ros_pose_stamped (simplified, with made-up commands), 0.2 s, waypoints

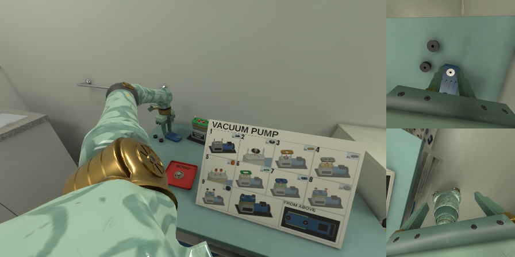R 448 -157 1022, 0 0 -100, 0 -100 0, 110. L 248 774 883, 0 1 -100, 80 60 0, 34. Base. Head 67 33. Camera 117 82 1354, 33 77 -55, 92 -39 0
right_pose: {position: {x: 0.4481, y: -0.1575, z: 1.0221}, orientation: {x: 1.000, y: 0.000, z: -0.002, w: 0.001}}
right_gripper: {position: 0.1100}
left_pose: {position: {x: 0.2479, y: 0.7736, z: 0.8827}, orientation: {x: -0.446, y: -0.895, z: -0.003, w: 0.002}}
left_gripper: {position: 0.0335}
base: {forward: 0.0000, left: 0.0000, turn_left: 0.000}
head: {pan: 1.169, tilt: 0.580}

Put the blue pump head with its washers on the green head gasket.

right_pose: {position: {x: 0.4483, y: -0.1574, z: 1.0220}, orientation: {x: 1.000, y: 0.000, z: -0.002, w: 0.001}}
left_pose: {position: {x: 0.2479, y: 0.7729, z: 0.8820}, orientation: {x: -0.446, y: -0.895, z: -0.003, w: 0.002}}
left_gripper: {position: 0.0155}
base: {forward: -0.0001, left: 0.0001, turn_left: 0.000}
